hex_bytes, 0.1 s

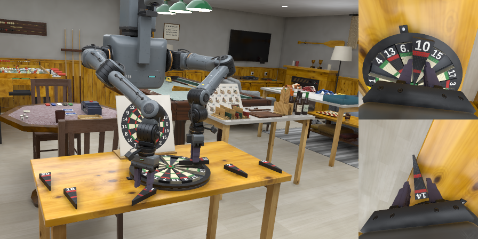R -98 533 1142, -3 100 -6, -90 0 44, 43. L 108 513 1425, 1 100 1, 20 0 -98, 30. Base. Camera 586, 2 23 97, 100 -7 0

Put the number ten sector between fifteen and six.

8008008008008008008BD7FE806800800800800B7D800800800
